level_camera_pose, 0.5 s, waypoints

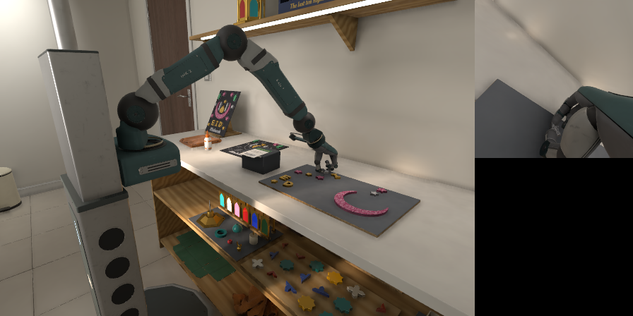R 339 372 907, 4 99 -10, 93 0 36, 3, tips 18 32 106, 18 58 108, 7 44 71. Base. Camera 379, -1 32 95, 100 2 0
R585593477504599490593500536003t500500500i500500500m500500500 B500500500

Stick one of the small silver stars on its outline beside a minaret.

R583587479504599491593499537001t500501499i500497499m500500498
